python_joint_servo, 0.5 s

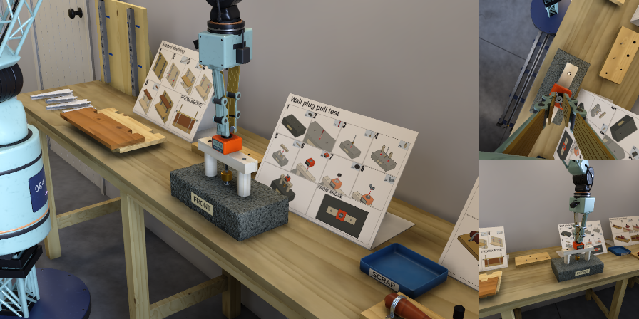R joints 18 29 97 0 54 -167, 752 -238 241, 0 0 -100, 52 85 1, 20. Torso joints 45. Base. Camera 877 -1684 766, -6 92 -39, 100 7 1
arm.servo_j([0.321, 0.504, 1.699, 0.007, 0.936, -2.920])
arm.gripper.move(0.020)
torso.move(0.045)
base.move(0.000, 0.000, 0.000)

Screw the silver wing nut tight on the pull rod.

arm.servo_j([0.320, 0.504, 1.699, 0.007, 0.936, -2.834])
arm.gripper.move(0.000)
